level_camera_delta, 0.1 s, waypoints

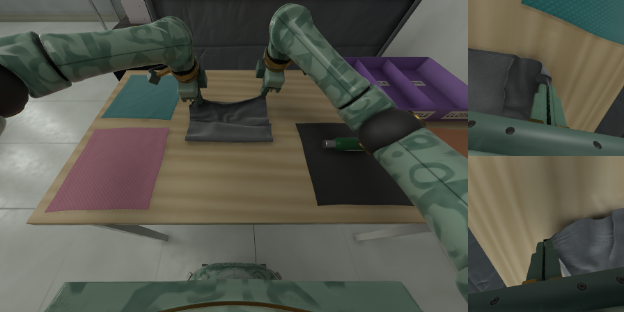R 101 332 473, -7 94 33, -2 33 -94, 1. L -118 345 448, 5 94 34, 0 -34 94, 2. Base. Head 0 57. Camera 400, 0 84 54, 100 0 0

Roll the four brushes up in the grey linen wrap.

R500460480498500500499 L500450460499500500498 B500500500 E499500
